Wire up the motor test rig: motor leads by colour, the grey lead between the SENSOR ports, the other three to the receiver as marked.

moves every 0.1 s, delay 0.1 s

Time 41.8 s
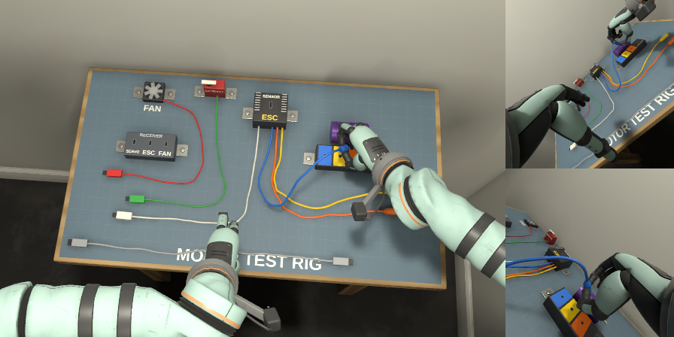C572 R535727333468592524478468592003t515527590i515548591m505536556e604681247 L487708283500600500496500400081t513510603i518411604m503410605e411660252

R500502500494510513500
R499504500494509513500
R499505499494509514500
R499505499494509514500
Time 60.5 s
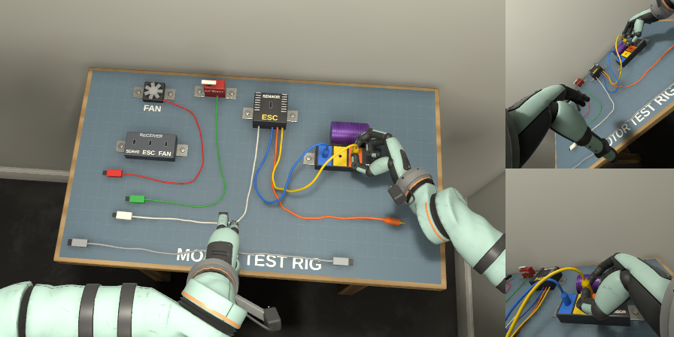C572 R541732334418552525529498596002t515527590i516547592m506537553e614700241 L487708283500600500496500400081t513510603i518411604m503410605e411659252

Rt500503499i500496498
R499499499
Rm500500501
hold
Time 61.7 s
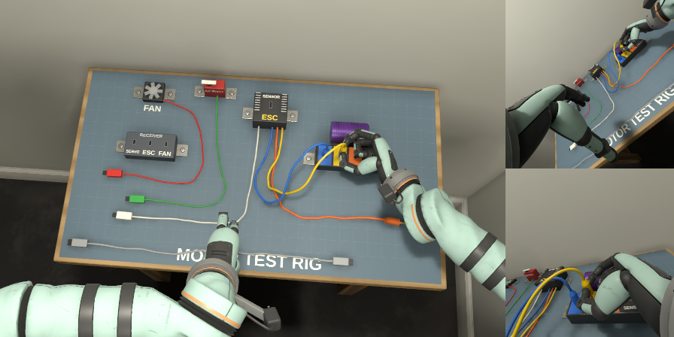C572 R536734335415545526530501595003t515527590i516547592m506537554e613706244 L487708283500600500496500400081t513510603i518411604m503410605e411659252

R499502499
R499502499
R499502499
R499501498
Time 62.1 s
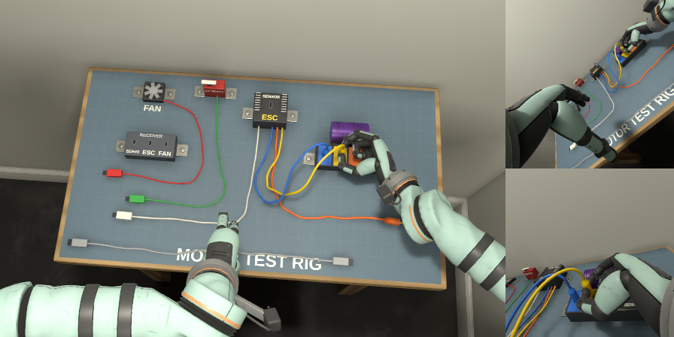C572 R535736335415545526530501595003t515527590i516547592m506537554e612708244 L487708283500600500496500400081t513510603i518411604m503410605e411659252

R499502498
R500502499
R500503499t501504499
R499502499i501495497
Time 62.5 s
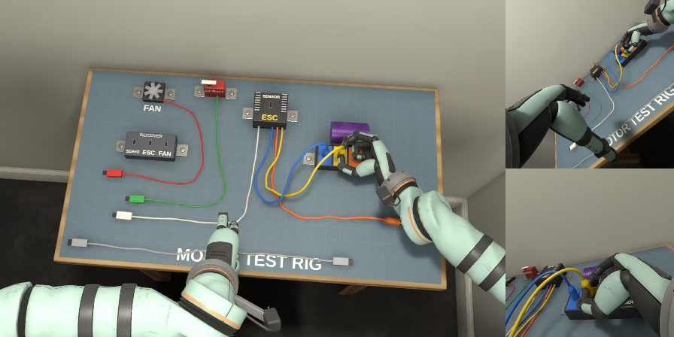C572 R535737335415545526530501595003t515527590i516547592m506537554e612708244 L487708283500600500496500400081t513510603i518411604m503410605e411659252

Rt500505498m500500499
Rt500506498i501494497
Rt500507497i501493496
Rt500510496i501491495
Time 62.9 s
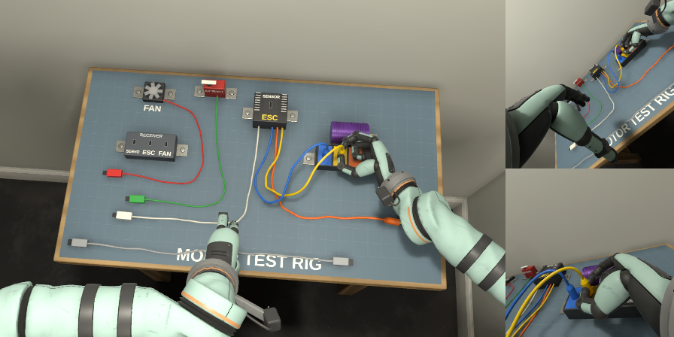C572 R535738335415545526530501595002t516527590i516547592m506537554e612709244 L487708283500600500496500400081t513510603i518411604m503410605e411659252

R500499499501500500500t501516492i503485490
R501500499502500500500t502520488i504481486
R501501499503500499500t502520488
R500502499505500498500t502521487i505480485
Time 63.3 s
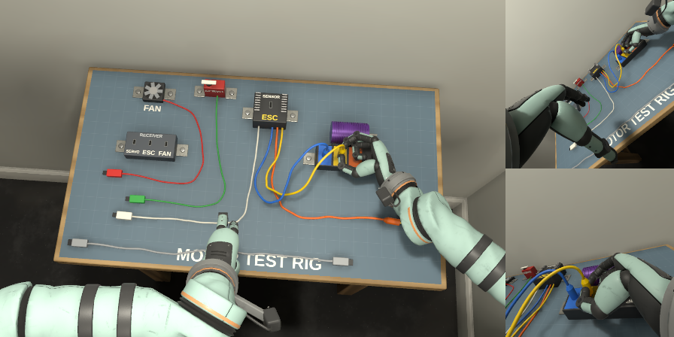C572 R536738335415545527530500595002t516528590i515547592m506537553e613710244 L487708283500600500496500400081t513510603i518411604m503410605e411659252

R500502498507500498500t501521487
R500502498508500498500
R500503499508500497500
R500504499507500497500
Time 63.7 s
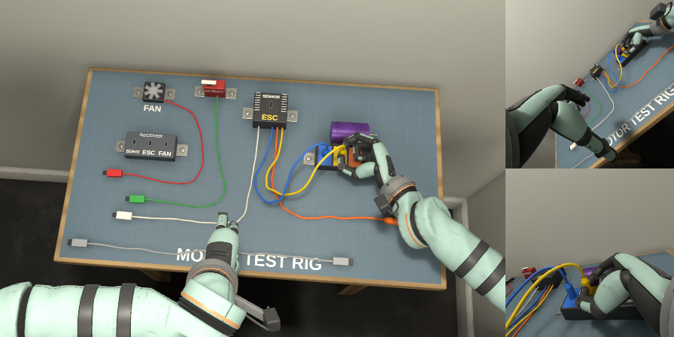C572 R536738335416545531530490595001t518528591i515547592m506537553e613716243 L487708283500600500496500400081t513510603i518411604m503410605e411659252

R500504499504500499500
hold
hold
Rt499523484i506478482e498508500
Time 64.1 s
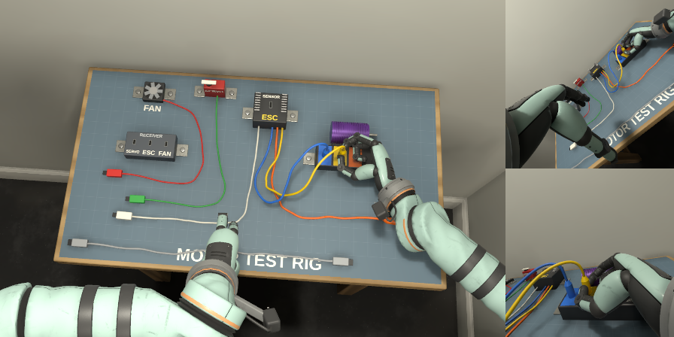C572 R536739335417544534529482594001t519528591i515547592m506537553e613720242 L487708283500600500496500400081t513510603i518411604m503410605e411659252

R500503499501500499500t499525481i506477479
R499503499504500499500t499526480i506476478
R500504499506500498500
R500505499505500498500e497520498
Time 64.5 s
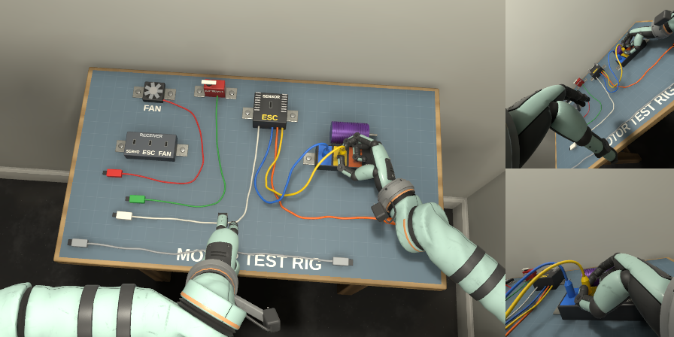C572 R536739335418544535529479593001t519529591i516547592m506537553e613723242 L487708283500600500496500400081t513510603i518411604m503410605e411659252

R500504499503501499500e497518498
R501505499e497513499
R501505499e497510499
R501506500500500500500e497509499
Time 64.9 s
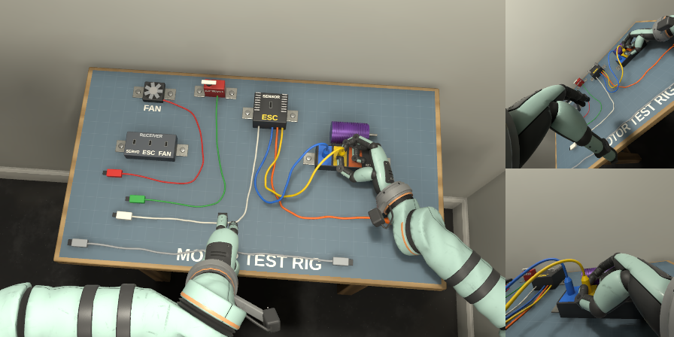C572 R536740335419544538529474592000t520529591i516547592m506537553e612729240 L487708283500600500496500400081t513510603i518411604m503410605e411660252

R501508500e497509499
Re498507500
hold
hold
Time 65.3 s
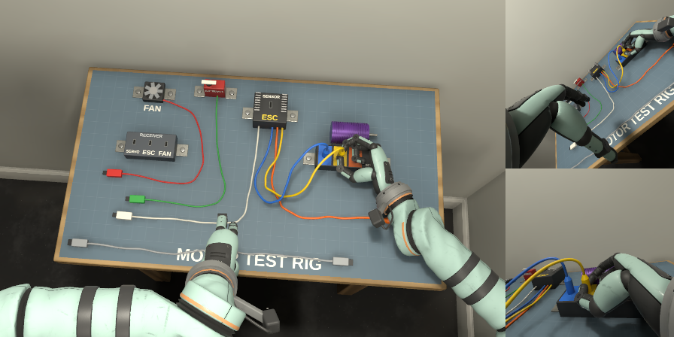C572 R536740335418543538529473592000t521530590i516547592m506537553e612731240 L487708283500600500496500400081t513510603i518411604m503410605e411660252

hold
R500504500
R500501500e498504501
R500499500e497505501
R499498500t499520487i504480485e497504501
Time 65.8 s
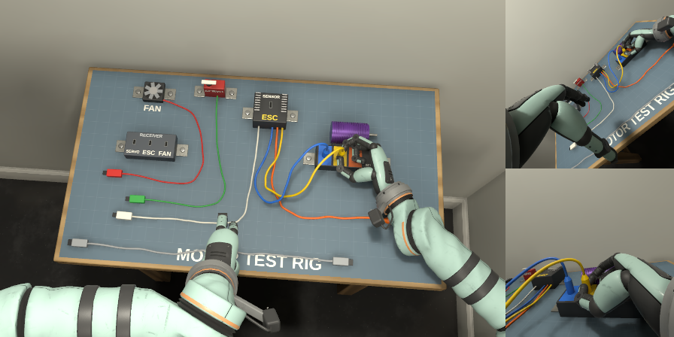C572 R536740335419544538529474592000t521530590i516547592m506537553e612731240 L487708283500600500496500400081t513510603i518411604m503410605e411660252

Rt499508496i501492496e497502501
R499498500t500499500i500501500
Rt500499500
Rt500499500i500502500
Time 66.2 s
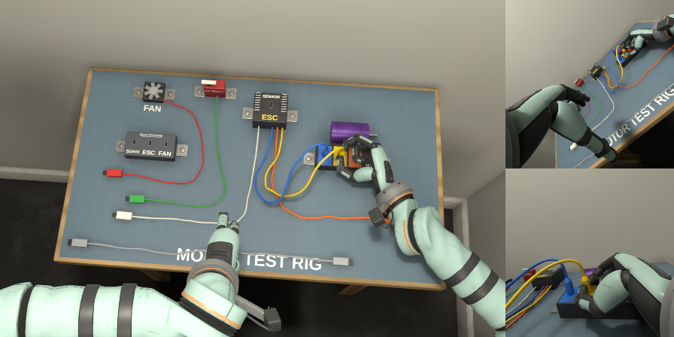C572 R536740335419544538529474592001t520528591i515547592m506537553e611732240 L487708283500600500496500400081t513510603i518411604m503410605e411659252

Rt500498500i500502500
Rt499495500i499507500m500500501
Rt496493500i499508499m500499505
Rt494494499m500500505
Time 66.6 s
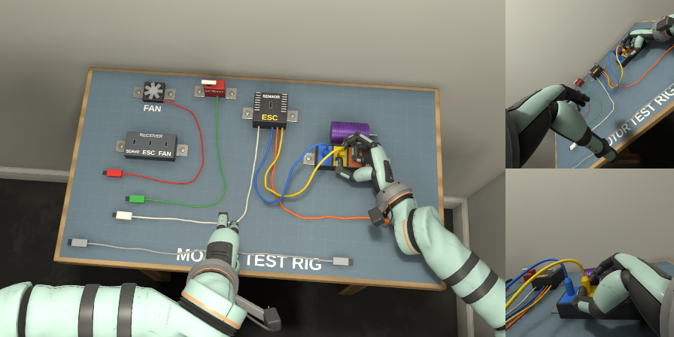C572 R536740336419544538529474592007t520524591i515552592m506537554e611732240 L487708283500600500496500400081t513510603i518411604m503410605e411659252

Rt495499500m500500505
R500498499t497499500i499505501m500500505
R503493497500500499500e502497500
R507487495499500496500t497499500i499504501e505490499
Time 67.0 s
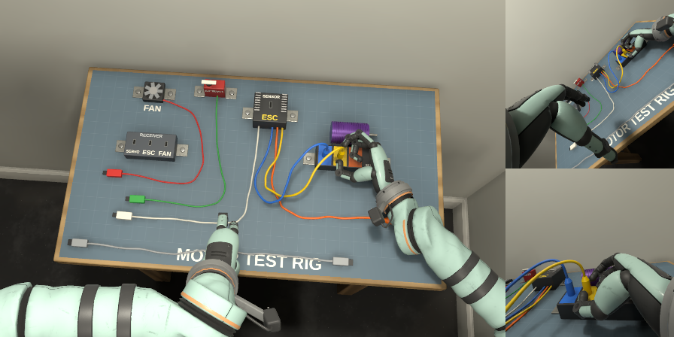C572 R536739335419544538529474592014t515521591i514557591m506537560e611732240 L487708283500600500496500400081t513510603i518411604m503410605e411659252

R509482492496501489500t499499500i500501500
R509479489494501482500t499501500i500499500
R510480487492502476500t500501500
R510481486490503472500
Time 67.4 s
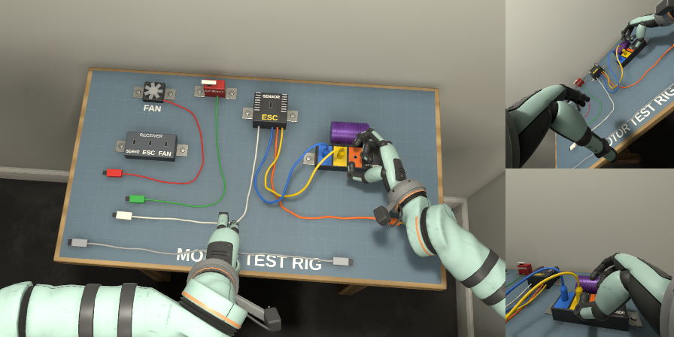C572 R541733332430562536526475593015t514520591i514559592m506537562e615720240 L487708283500600500496500400081t513510603i518411604m503410605e411659252

R510483484489503470500
R509486483488503470500
R509488482488503470500
R509490481489502470500
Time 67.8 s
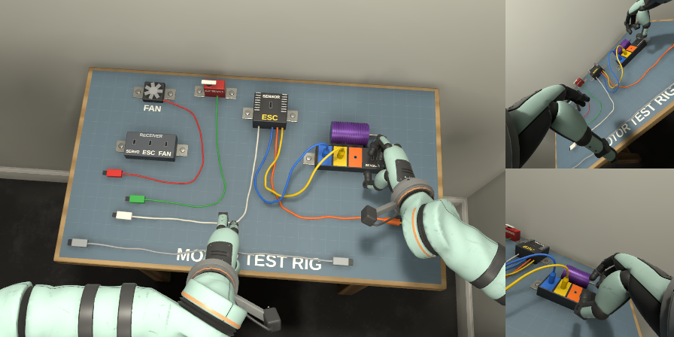C572 R547728325466591526520480596014t514521591i514558592m506537562e614699241 L487708283500600500496500400081t513510603i518411604m503410605e411659252

R508493481489502470500
R507496481489503470500
R507500481489503470500
R506503481489503470500e471473514
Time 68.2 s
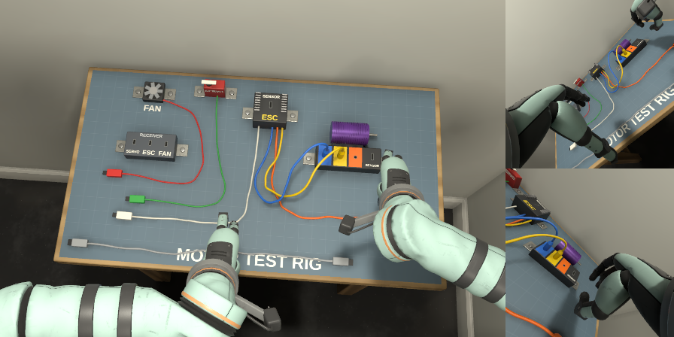C572 R552726316511599510517488598014t514521591i514558592m506537562e607686245 L487708283500600500496500400081t513510603i518411604m503410605e411659252

R505507481490503470500e464466513
R504511483490502470500e460466512
R504514486491502474500e458473512
R503518489492502478500e458482513
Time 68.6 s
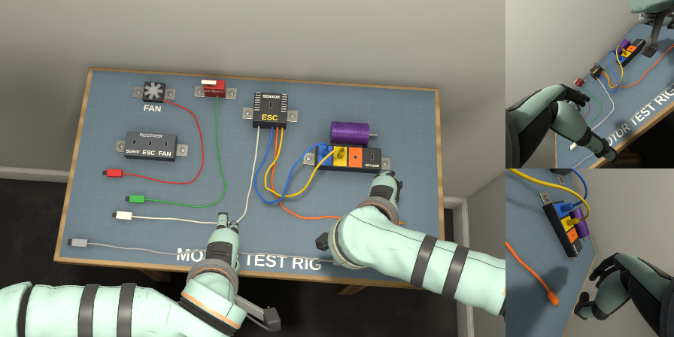C572 R556730308552585494517496598014t514521591i514558592m506537562e594672250 L487708283500600500496500400081t513510603i518411604m503410605e411659252

R502517493494502484500
R500513497497501489500
R500507498
R500501498499500499500
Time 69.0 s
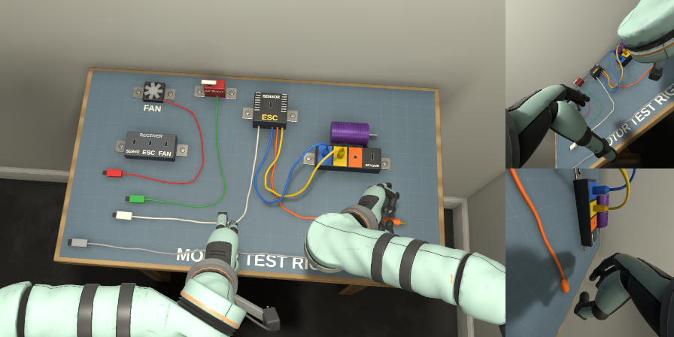C572 R558737305570571487519500598014t514521591i514558592m506537562e580667254 L487708283500600500496500400081t513510603i518411604m503410605e411659252

hold
hold
R502505499
R504510499
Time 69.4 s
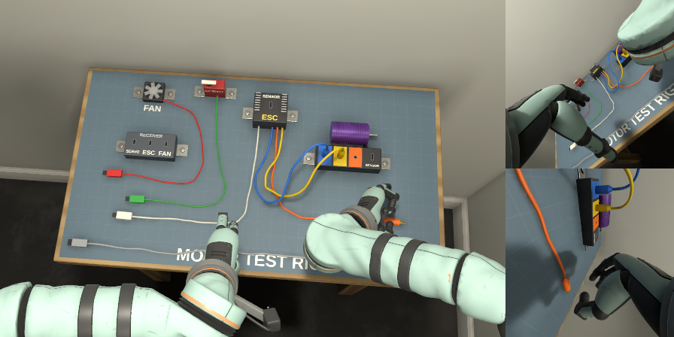C572 R558737305570571486519500598014t514521591i514558592m506537562e579667255 L487708283500600500496500400081t513510603i518411604m503410605e411659252

R504512499
R504512498501499500500
R503512498
R502511498
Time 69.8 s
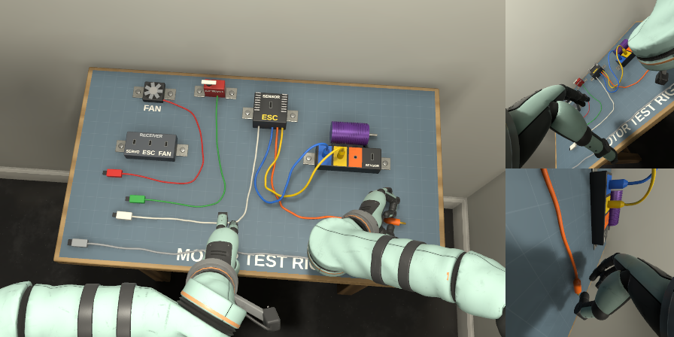C572 R560743305570571487518500598014t514521591i514558592m506537562e580670256 L487708283500600500496500400081t513510603i518411604m503410605e411659252

R502509499
R501505499
R500501499
hold
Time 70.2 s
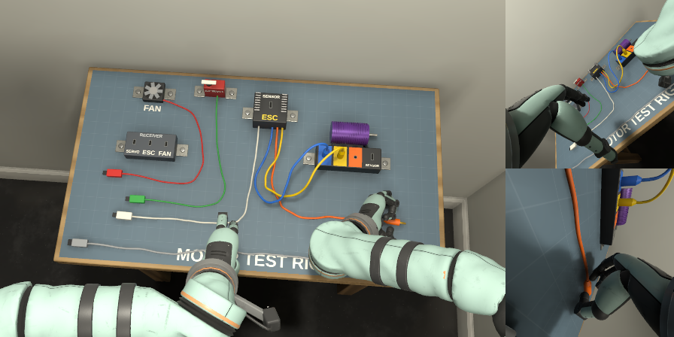C572 R560747304570571487518500598014t514521591i514558592m506537562e580673257 L487708283500600500496500400081t513510603i518411604m503410605e411659252

Rt501502500i501497500
Rt501504500i501495500
Ri501495500
Ri500495500
Rt500502500i500495500
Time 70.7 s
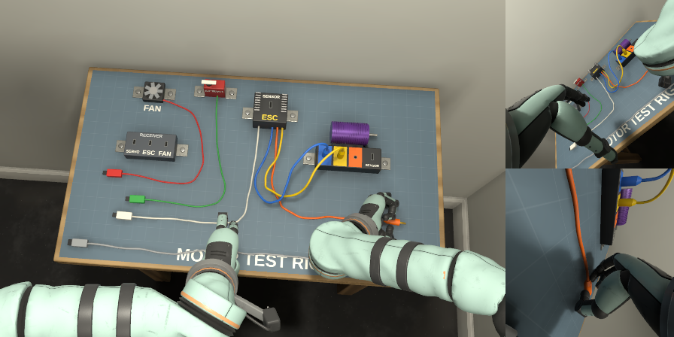C572 R560747304570571487518500598008t514524591i515554592m506537562e580673257 L487708283500600500496500400081t513510603i518411604m503410605e411659252

Rt500502500i500495500
Rt500502500i501495500
R500499499t500503500i501494500
Rt500503500i500496500
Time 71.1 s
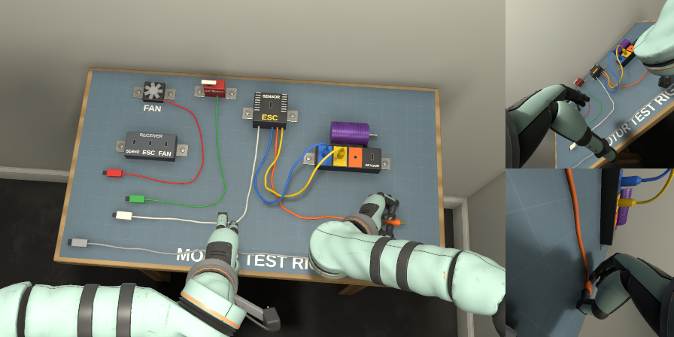C572 R560747305570571487518500598004t514526591i515549592m506537562e580673257 L487708283500600500496500400081t513510603i518411604m503410605e411659252

Rt500501499i500497498
Rt501504497i501495496m500500498
Rt501506496i502493495m500500497
hold
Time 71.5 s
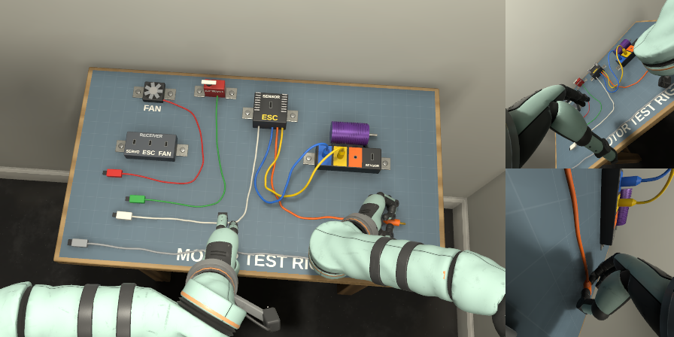C572 R560747305570571487518500598003t514527590i515547592m506537561e580673257 L487708283500600500496500400081t513510603i518411604m503410605e411659252

Rt501507497i501493497m500500497
Rt501508497i501492496m500500497
hold
Rm500500497
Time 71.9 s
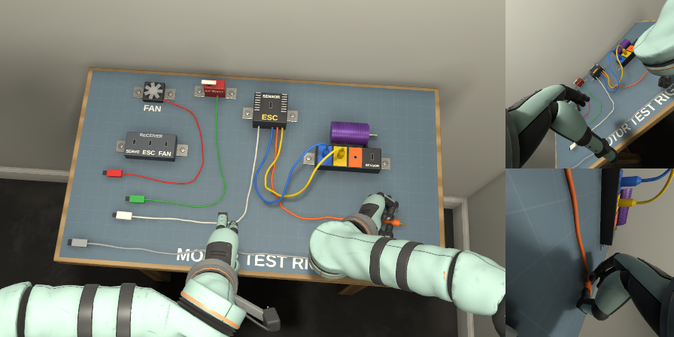C572 R560747305570571487518500598002t515527590i516547592m506537557e580673258 L487708283500600500496500400081t513510603i518411604m503410605e411659252

R500498499
R500492500
R500485500500500501500t501507497i501493496m500500498
R500481501502500508500t500504498i500495498
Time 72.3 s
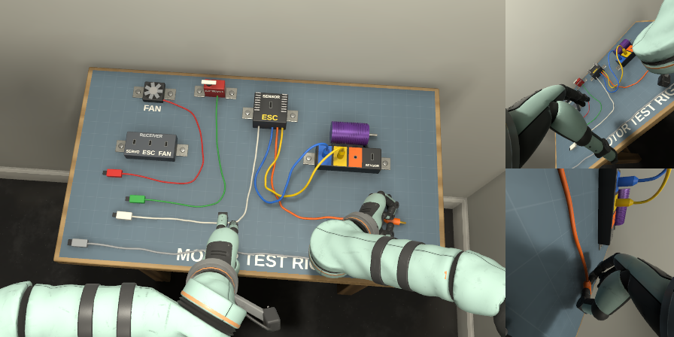C572 R560745305569571487518500598002t515527590i516547592m506537555e580672257 L487708283500600500496500400081t513510603i518411604m503410605e411659252

R500481502504501514500t501503499i500496499m500501499
R500482503504501517500i500496498
R500483504504501517500m500501501
R499483506505501517500
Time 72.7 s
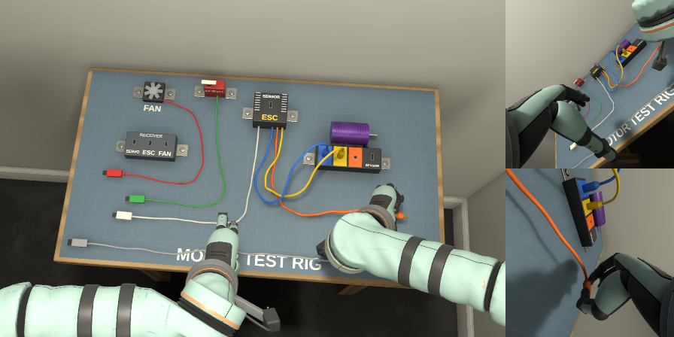C572 R560738306553584490519499598003t515527590i515547592m506537553e589670252 L487708283500600500496500400081t513510603i518411604m503410605e411659252

R498484507505500517500
R498485508504500517500
R498486508504501517500
R498487509505501517500
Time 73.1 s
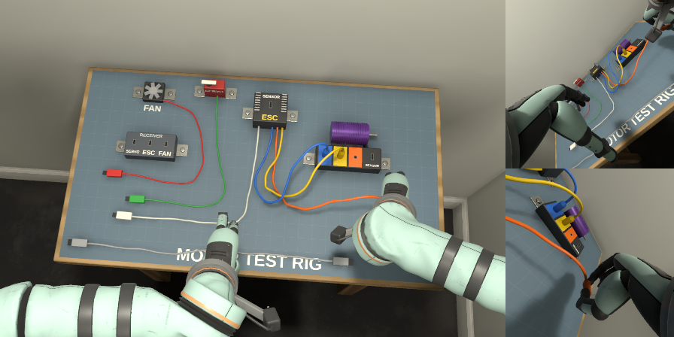C572 R558732310529596496521498598003t515526591i515547592m506538554e599672246 L487708283500600500496500400081t513510603i518411604m503410605e411659252

R497488510505501517500
R496490511504501518500
R496491512504500518500
R496492513505500517500t500504498
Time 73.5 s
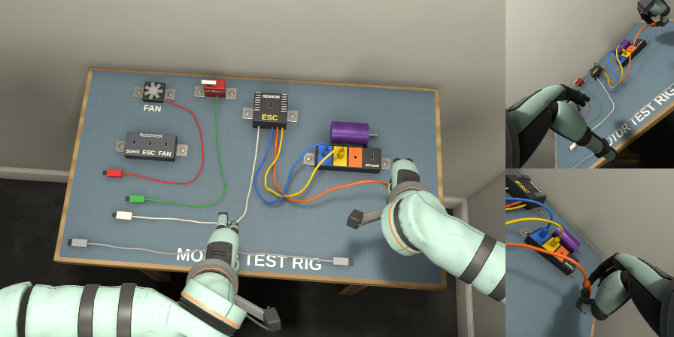C572 R556728316502600502523497597003t515526591i515547592m506538554e606677242 L487708283500600500496500400081t513510603i518411604m503410605e411659252

R496494512505501517500t500505498i501495498
R496495512504501517500t500506497i501495497m500500499
R495497513504501517500t500507497i501494496
R495499513505501518500t500506498i501495497
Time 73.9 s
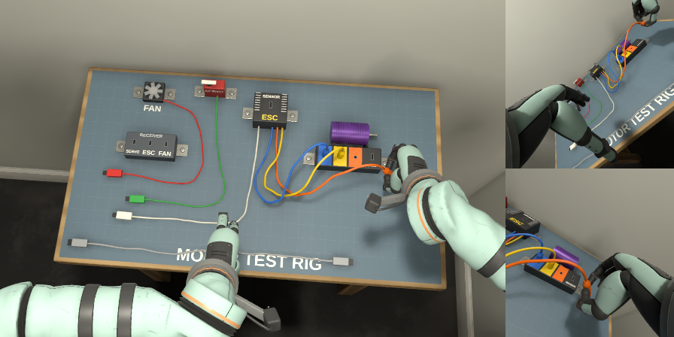C572 R554725322477597509525497597003t515527590i515547592m506538554e610682241 L487708283500600500496500400081t513510603i518411604m503410605e411659252

R495500513505501518500t500505498
R495502512505501517500t501506498m500500499
R494505511505501517500i501494496
R494508511505501517500t501507497i501493496
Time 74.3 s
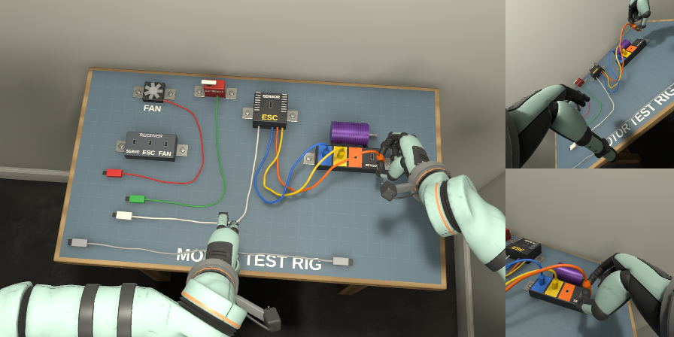C572 R551726328452586516527497596003t515527590i515547592m506538553e612688240 L487708283500600500496500400081t513510603i518411604m503410605e411659252

R495510509505500518500
R496511505505500518500
R498511502504501516500t501508497i502492496
R499506500503501510500
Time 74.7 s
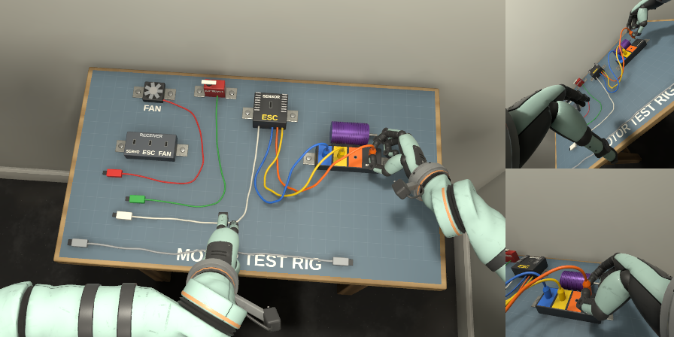C572 R548731332431569522529498596003t515527590i515547592m506538553e615696240 L487708283500600500496500400081t513510603i518411604m503410605e411659252

R499501499t500506498i501494497
R498499499t500503499i499496498
Rm500500501
hold
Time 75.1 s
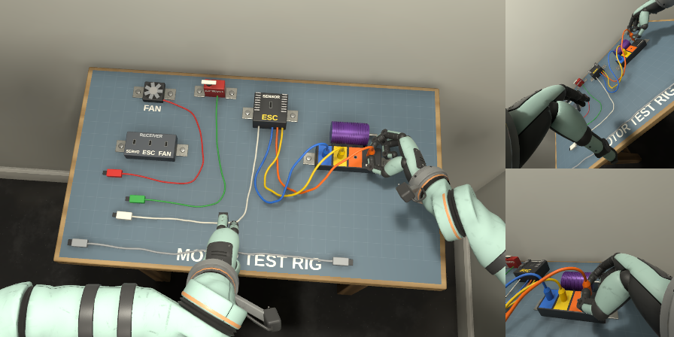C572 R548732333428565524529498596003t514527591i515547592m506538553e616700239 L487708283500600500496500400081t513510603i518411604m503410605e411659252

Rm500500502
R496499500500500501500
R491501502500500503500
R488503503500500504500
R488503503500500504500
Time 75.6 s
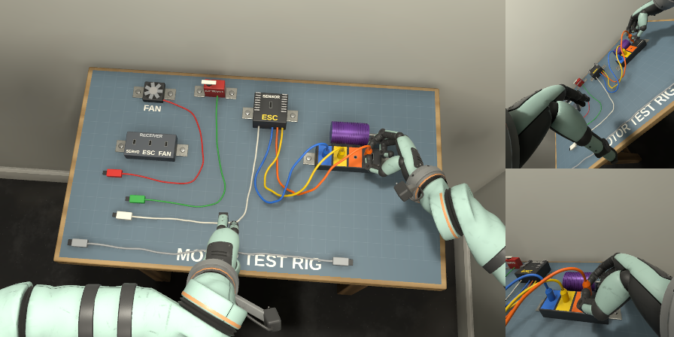C572 R546733333426563523529499596003t514527591i515547592m506538554e615701240 L487708283500600500496500400081t513510603i518411604m503410605e411659252

R491503501
R496502499
R499502499
R499502499
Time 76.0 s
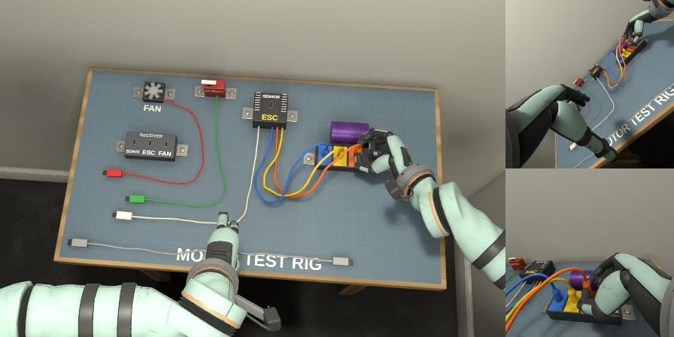C572 R543735335424561523529500596003t514527591i515547592m506538555e614703242 L487708283500600500496500400081t513510603i518411604m503410605e411659252

R499502499
R499502499
R499501498
R499502498
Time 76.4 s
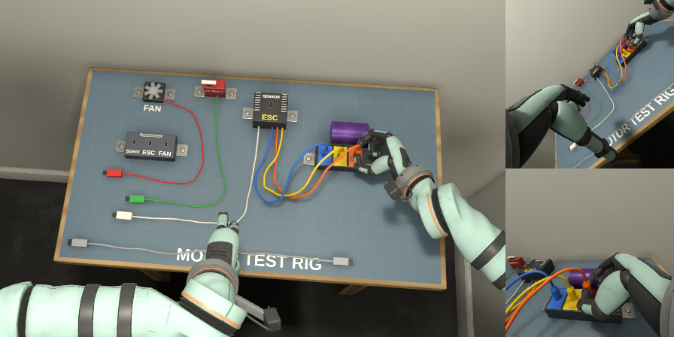C572 R543736335424561523529500596003t515527591i515547592m506538555e614704243 L487708283500600500496500400081t513510603i518411604m503410605e411659252

R500502499
R499503499t501504498i501496497
Rt501505498i501495497m500500499
R499501499t500506498
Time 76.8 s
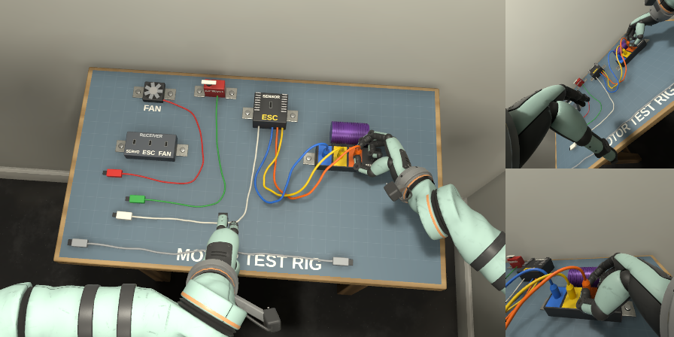C572 R543737335424560524529500596003t515526591i515547592m506538555e614705243 L487708283500600500496500400081t513510603i518411604m503410605e411659252

Rt500507497i501494496
Ri502493496m500500499
Rt500509496i502492495
R500500499t501514493i503487491
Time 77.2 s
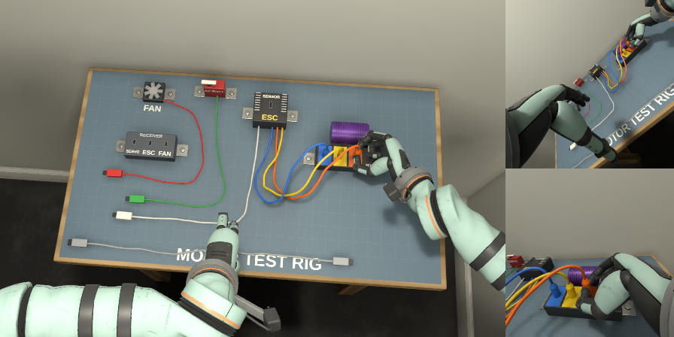C572 R543738335424561524529500596003t516527590i516547592m506538554e614705243 L487708283500600500496500400081t513510603i518411604m503410605e411659252

Rt501520488i503482486
R500501500502501499500t501521488i503481486
R500502499505500499500
R501503498506500498500
